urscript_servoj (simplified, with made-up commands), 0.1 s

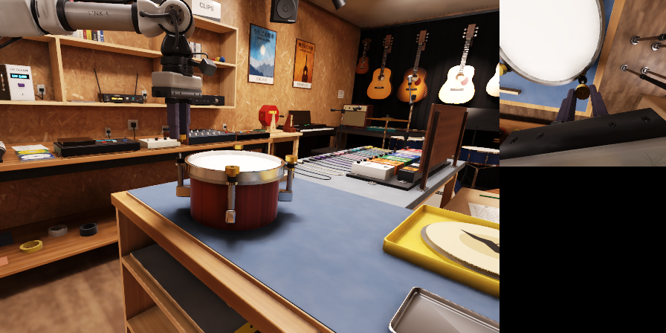R joints -66 112 82 103 -113 -92 -152, 707 86 188, 0 -1 -100, -92 -39 0, 26. Torso joints 585. Base. Camera 394 -431 263, 70 67 -24, 70 -71 5
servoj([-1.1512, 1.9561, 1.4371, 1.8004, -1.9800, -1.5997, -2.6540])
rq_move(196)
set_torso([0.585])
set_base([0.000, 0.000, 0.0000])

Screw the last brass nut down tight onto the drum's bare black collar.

servoj([-1.1533, 1.9502, 1.4424, 1.8069, -1.9730, -1.5940, -2.6555])
rq_move(253)
set_base([0.000, 0.000, 0.0002])
